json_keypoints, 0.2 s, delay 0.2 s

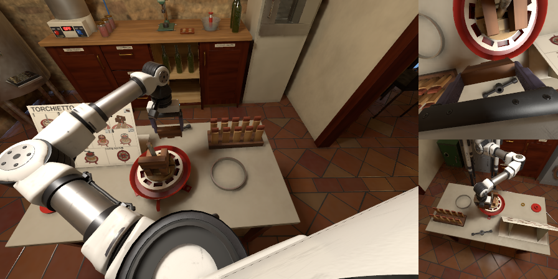R 722 -17 209, -11 3 -99, 23 97 0, 93. Base. Camera 242 -25 692, 60 -21 -77, -33 -95 0
{"arm": {"points": [735.0, -20.0, 328.5, 708.8, -71.5, 209.1, 734.7, 38.5, 209.5]}, "base": [0.0, 0.0, 0.000]}

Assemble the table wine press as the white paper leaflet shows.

{"arm": {"points": [677.3, 40.5, 346.7, 649.6, -5.8, 227.7, 675.7, 94.2, 227.6]}}
